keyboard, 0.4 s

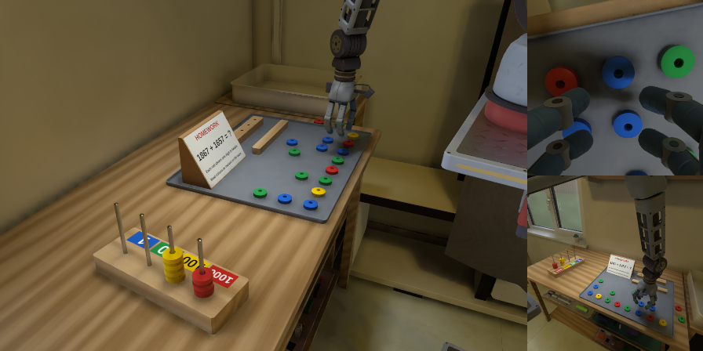R 233 502 1190, 0 100 -1, -54 -1 -84, 36, tips 19 -26 146, 18 26 146, -18 26 146, -18 -26 146. Base. Camera 587, 0 49 87, 100 -1 0

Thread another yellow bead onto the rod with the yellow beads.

> d50 f20 w77
